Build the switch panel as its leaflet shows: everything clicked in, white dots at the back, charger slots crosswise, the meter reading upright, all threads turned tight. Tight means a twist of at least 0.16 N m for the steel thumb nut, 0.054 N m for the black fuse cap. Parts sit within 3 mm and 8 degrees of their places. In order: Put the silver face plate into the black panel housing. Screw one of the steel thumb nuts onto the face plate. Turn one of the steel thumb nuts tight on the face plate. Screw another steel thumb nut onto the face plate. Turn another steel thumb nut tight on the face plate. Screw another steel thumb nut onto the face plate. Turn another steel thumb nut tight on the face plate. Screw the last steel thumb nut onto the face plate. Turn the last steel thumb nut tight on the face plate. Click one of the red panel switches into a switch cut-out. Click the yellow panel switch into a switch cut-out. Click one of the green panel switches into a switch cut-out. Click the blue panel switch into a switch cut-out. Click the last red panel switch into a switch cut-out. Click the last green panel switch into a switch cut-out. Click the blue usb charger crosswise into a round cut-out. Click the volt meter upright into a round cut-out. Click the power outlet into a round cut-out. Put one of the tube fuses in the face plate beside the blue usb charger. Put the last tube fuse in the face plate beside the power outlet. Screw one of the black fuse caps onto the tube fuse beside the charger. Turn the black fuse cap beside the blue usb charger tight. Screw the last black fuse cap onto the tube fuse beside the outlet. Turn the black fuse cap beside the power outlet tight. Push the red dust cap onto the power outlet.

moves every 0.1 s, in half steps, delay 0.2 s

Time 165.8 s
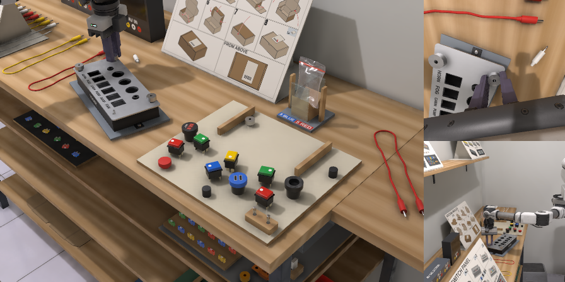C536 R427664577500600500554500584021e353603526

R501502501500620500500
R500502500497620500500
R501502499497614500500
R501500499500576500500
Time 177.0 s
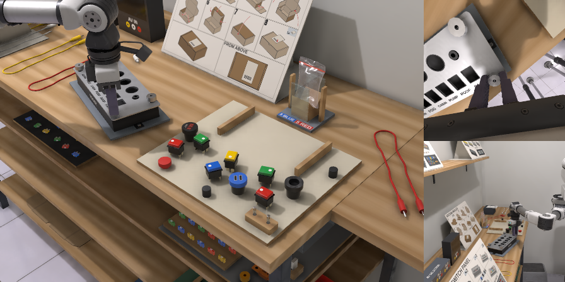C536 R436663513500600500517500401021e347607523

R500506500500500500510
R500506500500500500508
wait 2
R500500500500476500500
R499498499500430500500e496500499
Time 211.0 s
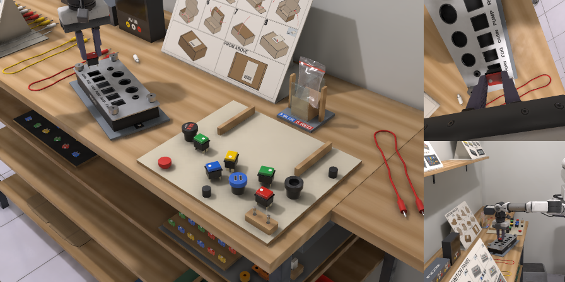C536 R417653560500600500411500454026e341583514

R500500500500500500500
hold
R500502500
R504508498
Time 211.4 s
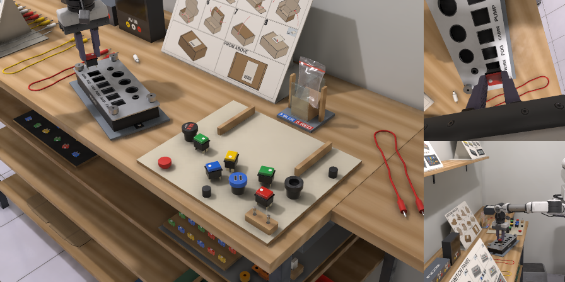C536 R416654560499600500413500451026e341583514

R506516497499502499500
R504518498
R501516499500502500500
R501518499
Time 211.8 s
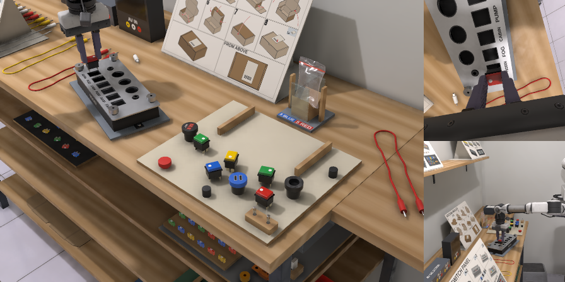C536 R417656560500600500413500451026e341584514

R501522499
R500526500
R500524500
R500522500
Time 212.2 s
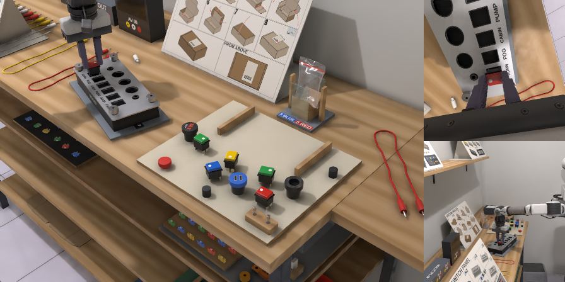C536 R417660560500600500412500452026e341586515

R500522500
R500524500
R500524500
R500524500
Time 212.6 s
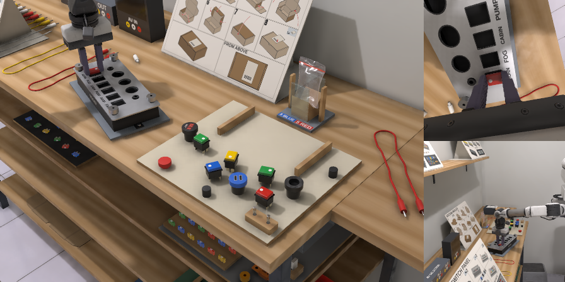C536 R417664560500600500412500452026e341588516

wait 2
R500510500
R500498500
R500494500
hold
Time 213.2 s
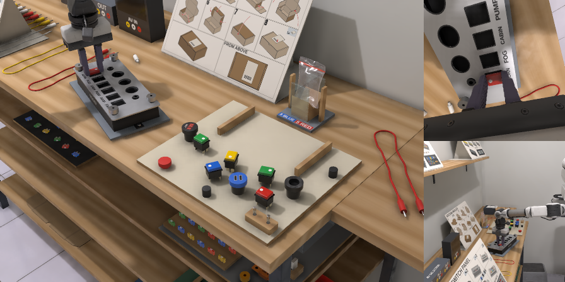C536 R417664560500600500412500452026e341588516

hold
R501494501499500501511
hold
hold
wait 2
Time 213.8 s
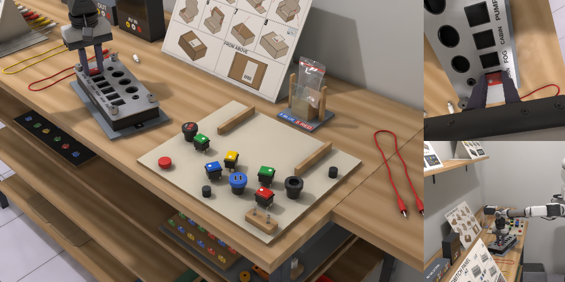C536 R417664560500600500412500452026e341588516

hold
R501492496
R505472491
R524460473500514500500
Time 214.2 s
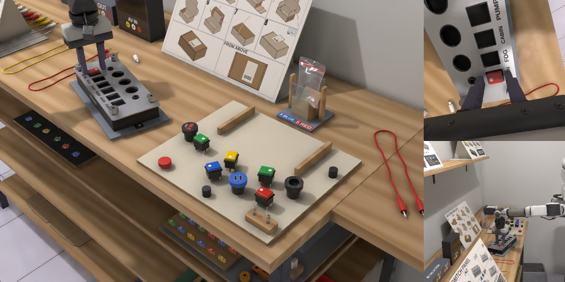C536 R417664560500600500412500452037e341588516

R553464445500536500500
R580478419500558500500
R596490404500572500500e545506528
R600498399500580500500e558510534
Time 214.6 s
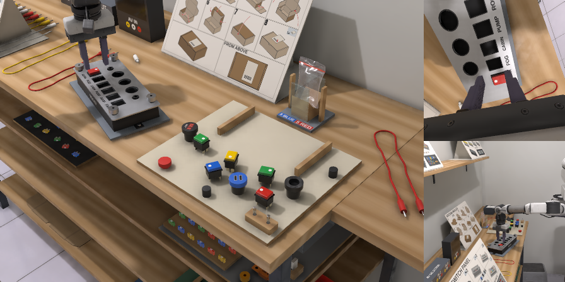C536 R422657555500600500408500461037e343584516

R602504395497586500500
R602506395497588500500
R602506395499590499500
R603506397499590499500
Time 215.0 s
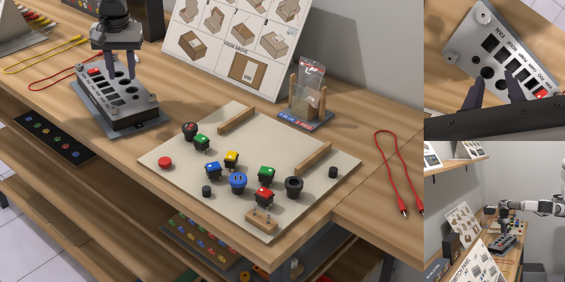C536 R442656535500600500401500514037e354585522

R602508395499590499500
R602508395499590499500
R600506397500590500500
R602506398500588500500
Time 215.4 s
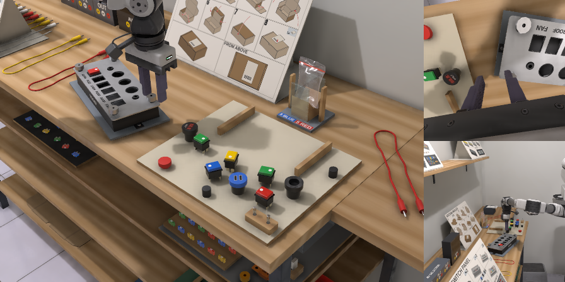C536 R462657514500600500429500570037e375587529

R602508398500586500500
R600510397499582499500
R599512398499576499500
R584516414499562499500
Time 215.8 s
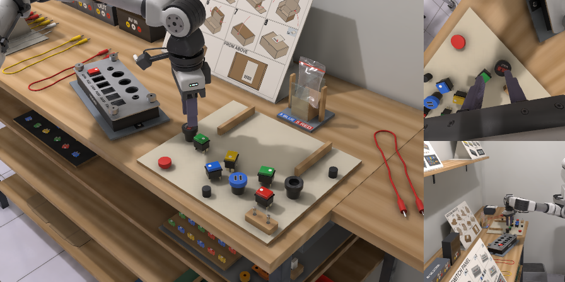C536 R483659493499600501483499599037e402590530

R558522439499542499500
R533518467500524500500
R514510488
hold
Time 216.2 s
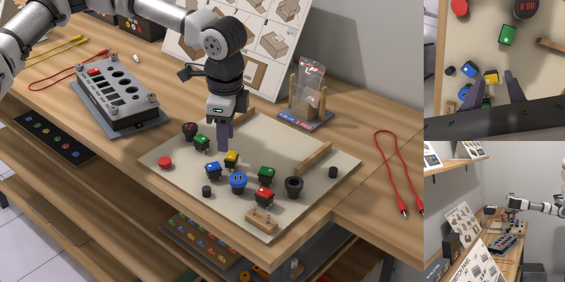C536 R499662476500600500527500596037e424594524

hold
hold
R499518501499498499500
R499534501
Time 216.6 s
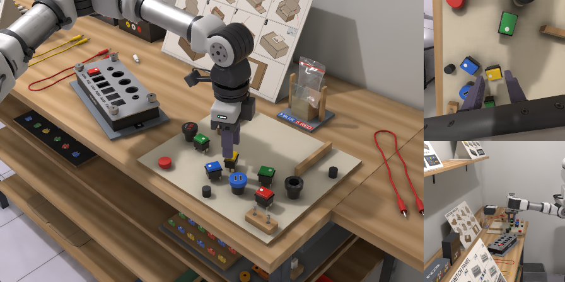C536 R501664474500600500531500595037e427595523

R499530501500498500500
hold
hold
hold
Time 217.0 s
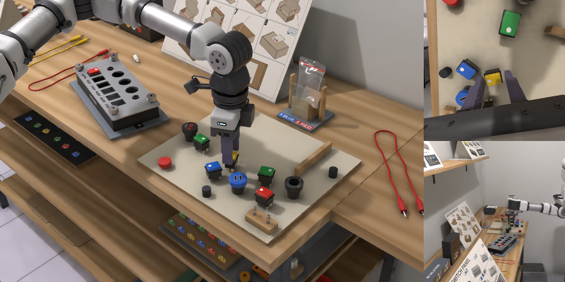C536 R501668475500600500530500595037e426598524

hold
R500500500500500500463
hold
hold
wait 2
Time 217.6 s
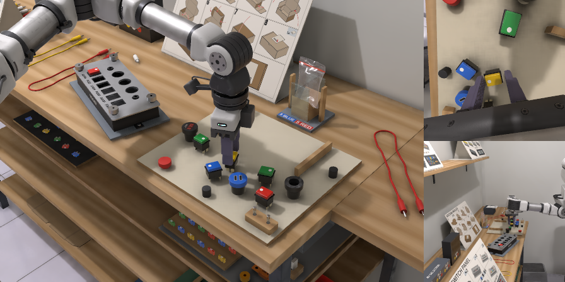C536 R501668475500600500530500595037e427598524

hold
R500486500
R500458500
R490436507500494500500
R474430525500480500500e461470510
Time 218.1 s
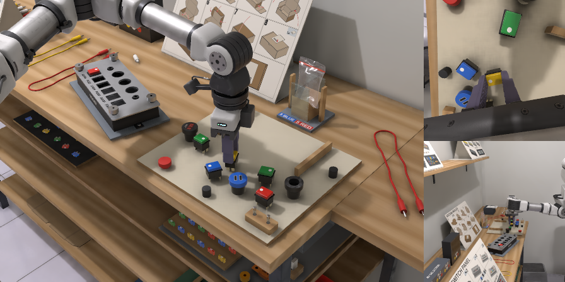C536 R501667475500600500530500595026e427597523

R448442550500460500500
R424458577500440500500
R403476593500424500500
R397488601499414501500
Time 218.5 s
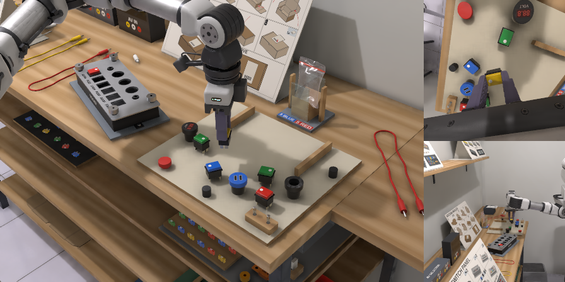C536 R496655480500600500517500599026e419591525

R395494602499410501500
R397496603501406501500
R395498602501404501500
R397498603501404501500e375488480
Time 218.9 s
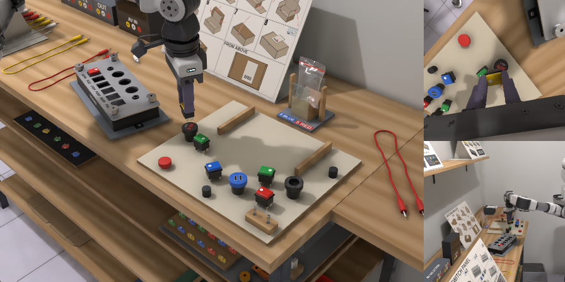C536 R476651499501600500461501592026e392586529

R395498602500404500500
R397498603501404501500
R395498602501406501500
R397498601501410501500e415506465
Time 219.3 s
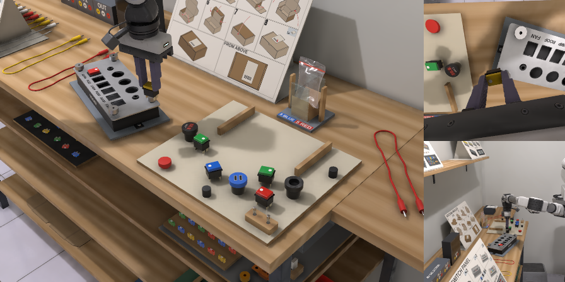C536 R455651520501600500412501547026e366583526

R397500601500414500500e421530471
R401506599500420500500e432528473
R414512584501434501500e455514478
R440518559501454501500
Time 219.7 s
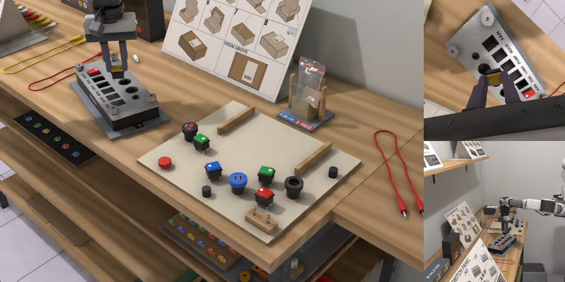C536 R434650540500600500401500485026e347584518

R467520533501476501500
R488512513500490500500
hold
hold
